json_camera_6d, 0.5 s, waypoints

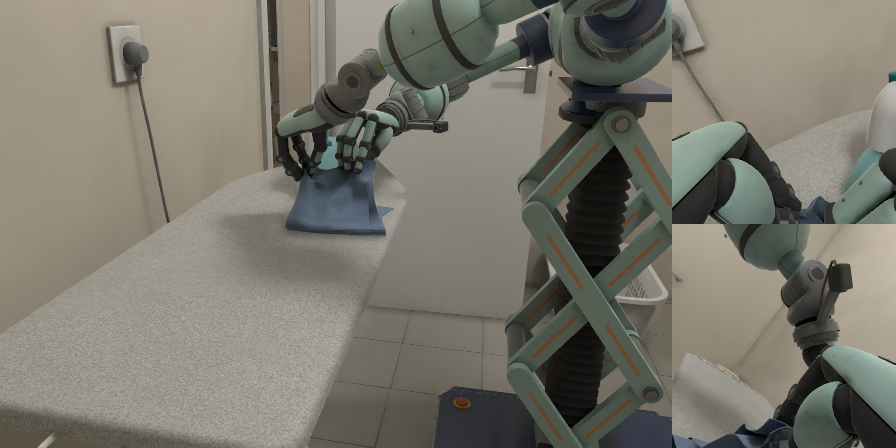R 35 -95 992, -38 88 -29, -40 -44 -80, 0, tips 14 39 125, 21 50 125, 3 48 126, -13 47 122. L -53 -96 1006, 0 77 64, 93 24 -29, 0, tips 13 -37 125, 21 -47 125, 4 -50 125, -12 -47 122. Camera 1214, 0 -94 -34
{"right": {"position": [0.035, -0.095, 0.992], "rotation": [0.832, 0.191, -0.521, -0.401, -0.443, -0.802], "gripper": 0.000, "thumb": [0.014, 0.039, 0.125], "index": [0.021, 0.050, 0.125], "middle": [0.003, 0.048, 0.126], "ring": [-0.013, 0.047, 0.122]}, "left": {"position": [-0.053, -0.096, 1.006], "rotation": [0.371, -0.589, 0.718, 0.929, 0.236, -0.286], "gripper": 0.000, "thumb": [0.013, -0.037, 0.125], "index": [0.021, -0.047, 0.125], "middle": [0.004, -0.050, 0.125], "ring": [-0.012, -0.047, 0.122]}}

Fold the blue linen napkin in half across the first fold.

{"right": {"position": [0.035, -0.066, 1.045], "rotation": [0.820, 0.196, -0.538, -0.450, -0.359, -0.818], "gripper": 0.000, "thumb": [0.016, 0.054, 0.120], "index": [0.020, 0.041, 0.122], "middle": [0.004, 0.043, 0.124], "ring": [-0.013, 0.048, 0.122]}, "left": {"position": [-0.049, -0.073, 1.049], "rotation": [0.296, -0.535, 0.791, 0.955, 0.196, -0.225], "gripper": 0.000, "thumb": [0.016, -0.051, 0.120], "index": [0.020, -0.041, 0.121], "middle": [0.004, -0.048, 0.124], "ring": [-0.012, -0.047, 0.122]}}
